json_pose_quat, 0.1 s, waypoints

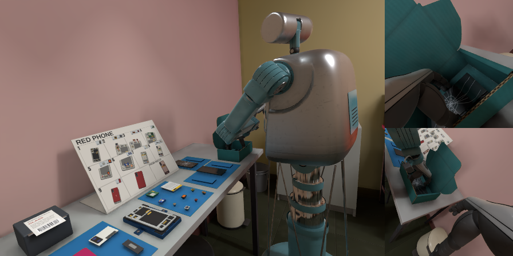R 390 -328 153, 0 0 -100, 81 59 0, 96, tips 15 -12 123, 21 106 124, 4 106 125. L 417 -66 20, 2 0 -100, -98 -18 -2, 75, tips 15 -1 124, 21 -91 125, 4 -91 125. Base. Camera -271 951 433, 71 -68 -19, -70 -70 -9
{"right": {"position": [0.390, -0.328, 0.153], "rotation": [0.000, -0.452, -0.892, 0.001], "gripper": 0.096, "thumb": [0.015, -0.012, 0.123], "index": [0.021, 0.106, 0.124], "middle": [0.004, 0.106, 0.125]}, "left": {"position": [0.417, -0.066, 0.020], "rotation": [0.007, -0.767, 0.642, -0.005], "gripper": 0.075, "thumb": [0.015, -0.001, 0.124], "index": [0.021, -0.091, 0.125], "middle": [0.004, -0.091, 0.125]}, "base": [0.000, 0.000, 0.000]}

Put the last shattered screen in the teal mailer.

{"right": {"position": [0.390, -0.328, 0.154], "rotation": [0.001, -0.457, -0.890, 0.001]}, "left": {"position": [0.415, -0.066, 0.045], "rotation": [0.006, -0.767, 0.642, -0.005], "thumb": [0.015, -0.002, 0.124]}}
